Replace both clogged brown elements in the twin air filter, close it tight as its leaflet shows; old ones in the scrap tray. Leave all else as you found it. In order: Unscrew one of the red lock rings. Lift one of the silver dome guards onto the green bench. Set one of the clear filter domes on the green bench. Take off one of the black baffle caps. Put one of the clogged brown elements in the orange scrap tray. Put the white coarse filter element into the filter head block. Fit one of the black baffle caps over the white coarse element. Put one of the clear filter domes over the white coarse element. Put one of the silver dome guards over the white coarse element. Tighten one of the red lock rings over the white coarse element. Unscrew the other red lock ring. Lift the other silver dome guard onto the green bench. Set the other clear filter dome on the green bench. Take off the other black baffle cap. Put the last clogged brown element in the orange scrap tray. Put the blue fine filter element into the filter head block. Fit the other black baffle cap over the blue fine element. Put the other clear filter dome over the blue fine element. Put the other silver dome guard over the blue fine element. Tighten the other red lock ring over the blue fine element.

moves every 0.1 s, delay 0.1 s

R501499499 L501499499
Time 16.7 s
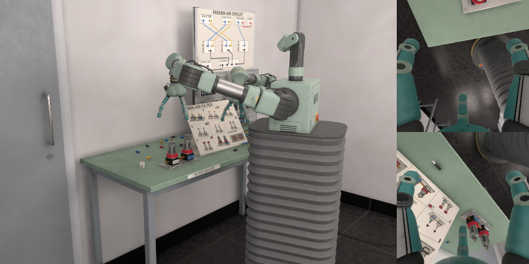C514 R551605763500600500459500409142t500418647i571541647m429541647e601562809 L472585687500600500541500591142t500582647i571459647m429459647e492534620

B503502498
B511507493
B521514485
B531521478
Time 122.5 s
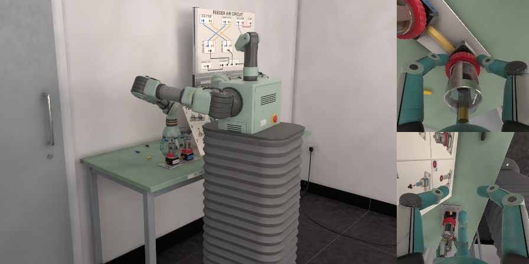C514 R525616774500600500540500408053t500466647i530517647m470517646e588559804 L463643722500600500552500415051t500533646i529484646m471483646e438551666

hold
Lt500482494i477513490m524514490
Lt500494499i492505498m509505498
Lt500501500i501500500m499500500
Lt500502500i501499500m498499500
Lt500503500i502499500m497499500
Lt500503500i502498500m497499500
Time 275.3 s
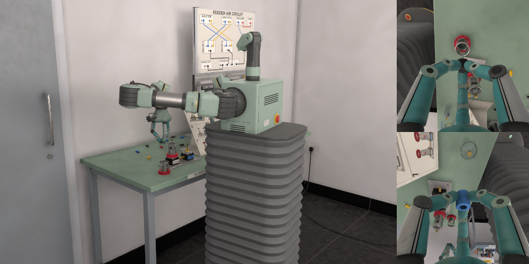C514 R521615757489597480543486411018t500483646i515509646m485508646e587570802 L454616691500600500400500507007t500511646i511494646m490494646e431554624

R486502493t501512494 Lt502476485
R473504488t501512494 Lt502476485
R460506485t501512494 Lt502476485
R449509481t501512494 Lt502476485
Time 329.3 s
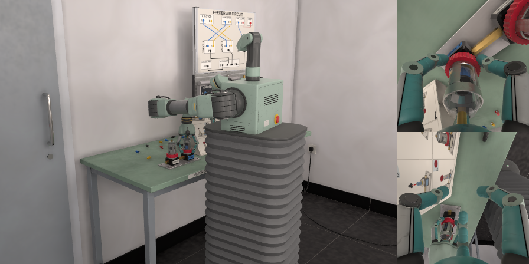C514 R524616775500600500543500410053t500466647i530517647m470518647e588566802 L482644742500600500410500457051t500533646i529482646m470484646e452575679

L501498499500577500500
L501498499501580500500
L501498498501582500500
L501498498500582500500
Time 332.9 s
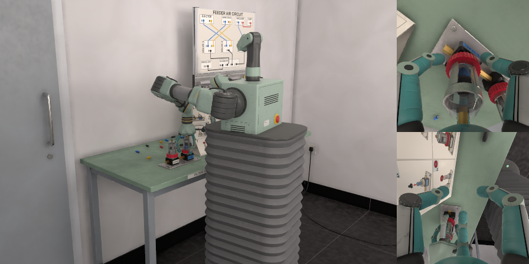C514 R524616775500600500543500410053t500466647i530517647m470518647e588566802 L482645742500600500541499409066t500541646i534478646m463481647e457553685

L500487498t500517500i516493500m486490500
L500475498i514493500
L501462498
L501451498
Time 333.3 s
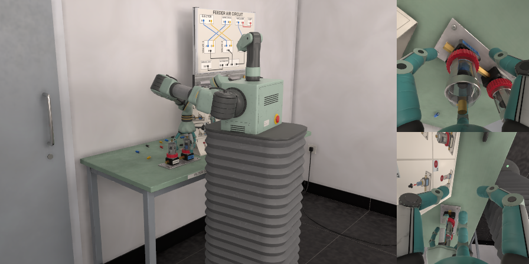C514 R524617775500600500543500410053t500466647i530517647m470518647e588566802 L482639742500600500541500409098t500557646i549472646m451472647e457549684

L501444498
L501442493500497500500
L501443483500492500500
L501449468500484500500
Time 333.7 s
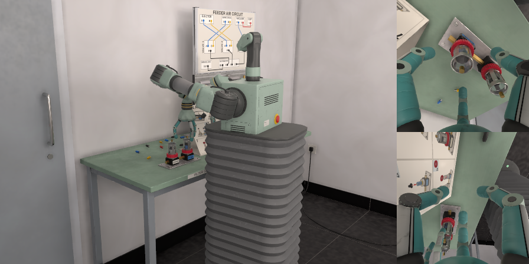C514 R524616775500600500543500410053t500466647i530517647m470518647e588566802 L482624742500600500543500410099t500558646i550471646m450471647e457540681

L501458451500475500500e483471461
L502467442500470500500
L502474439500469500500
L502478447500472500500
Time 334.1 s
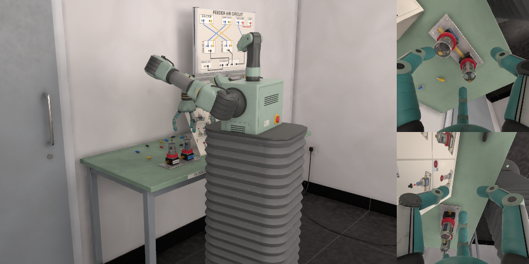C514 R524616775500600500543500410053t500466647i530517647m470518647e588566802 L483610725500600500568500426100t500558646i550471646m450471647e451527666

L502483458500478500500
L502489472499486499500
L501494485499492500500
hold
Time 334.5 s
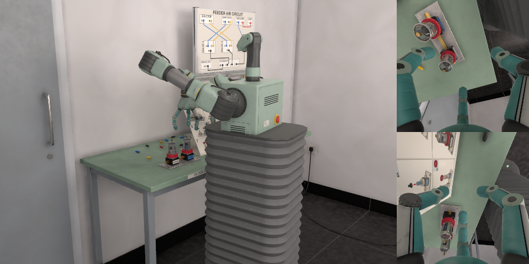C514 R524616775500600500543500410053t500466647i530517647m470518647e588566802 L483605714500600500581500441100t500558646i550471646m450471647e448524657

L500498497500499500500
L500499498
hold
hold
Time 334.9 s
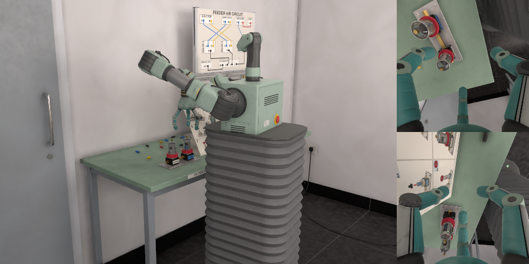C514 R524617775500600500543500410053t500466647i530517647m470518647e588566802 L483605714500600500582500442100t500558646i550471646m450471647e448524657

hold
hold
hold
hold
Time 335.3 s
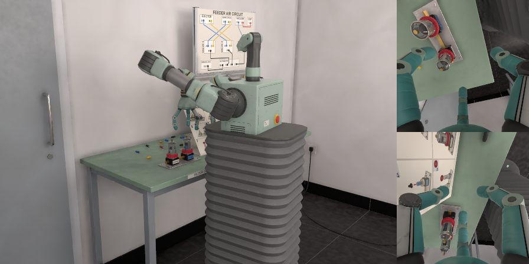C514 R524616775500600500543500410053t500466647i530517647m470518647e588566802 L483605714500600500581500442100t500558646i550471646m450471647e448524657

hold
hold
hold
hold
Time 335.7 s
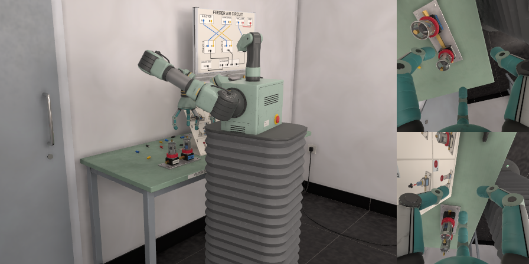C514 R524616775500600500543500410053t500466647i530517647m470518647e588566802 L483605714500600500581500442100t500558646i550471646m450471647e448524657

done
